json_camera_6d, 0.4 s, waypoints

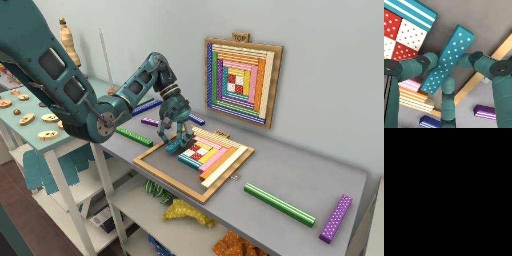R -47 41 778, 3 86 52, -77 -31 56, 27, tips 0 -24 152, 18 11 152, -18 11 152. Base. Camera 472, -3 -86 -52
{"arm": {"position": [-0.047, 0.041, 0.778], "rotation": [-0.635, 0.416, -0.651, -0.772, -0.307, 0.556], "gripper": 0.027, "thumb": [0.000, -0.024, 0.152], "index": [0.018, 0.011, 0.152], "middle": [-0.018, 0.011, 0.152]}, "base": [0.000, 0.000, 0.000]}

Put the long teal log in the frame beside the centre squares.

{"arm": {"position": [-0.046, 0.053, 0.785], "rotation": [-0.628, 0.419, -0.656, -0.777, -0.303, 0.551], "gripper": 0.014, "thumb": [0.000, -0.023, 0.152], "index": [0.018, 0.010, 0.151], "middle": [-0.018, 0.010, 0.151]}, "base": [0.000, 0.000, 0.000]}
